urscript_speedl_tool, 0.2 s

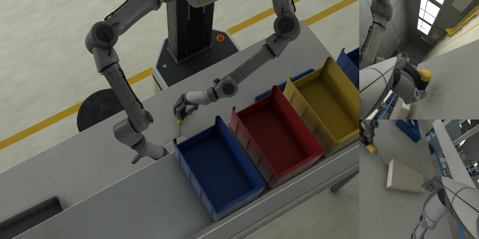R -120 1782 578, -10 96 -28, 99 6 -13, 104, tips 7 -26 126, 25 128 125, 7 128 126, -11 128 122. L -11 1839 819, -47 78 -41, 86 50 -2, 24, tips 15 -30 134, 24 -70 136, 6 -70 135, -11 -65 131. Camera 1878, -1 92 39, 100 1 0

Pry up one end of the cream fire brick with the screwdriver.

speedl(in_tool([-0.102, -0.086, 0.031, 0.25, -0.13, 0.65]), a=5) # right
rq_move(0) # right
set_thumb([0.000, 0.000, 0.000]) # right
set_index([0.000, 0.000, 0.000]) # right
set_middle([0.000, 0.000, 0.000]) # right
set_ring([0.000, 0.000, 0.000]) # right
speedl(in_tool([-0.023, -0.023, -0.035, -0.08, 0.28, -0.15]), a=5) # left
rq_move(232) # left
set_thumb([0.000, 0.000, 0.000]) # left
set_index([0.000, 0.000, 0.000]) # left
set_middle([0.000, 0.000, 0.000]) # left
set_ring([0.000, 0.000, 0.000]) # left
